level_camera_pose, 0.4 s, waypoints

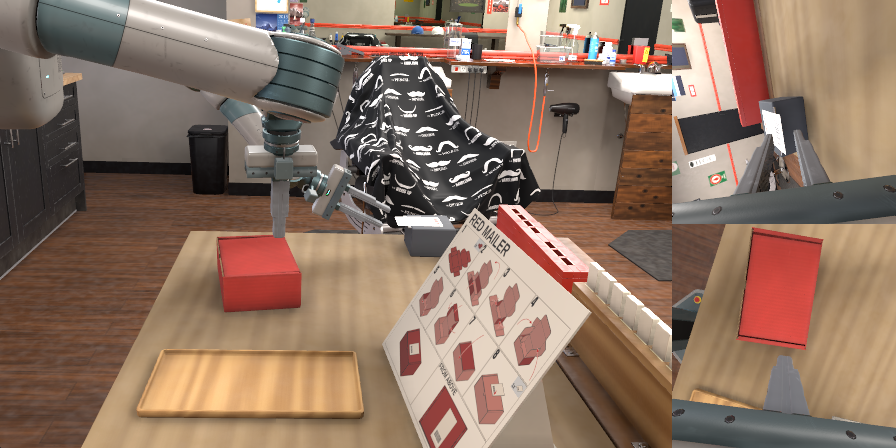R -97 417 1243, -3 99 14, 98 0 22, 0. L 132 503 1641, 91 42 3, -42 91 -2, 32. Base. Camera 594, 1 31 95, 100 -3 0
R476604561497599514598500522000 L533626660591542503458591498032 B500500500

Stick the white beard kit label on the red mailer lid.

L544627662591542503458591499032
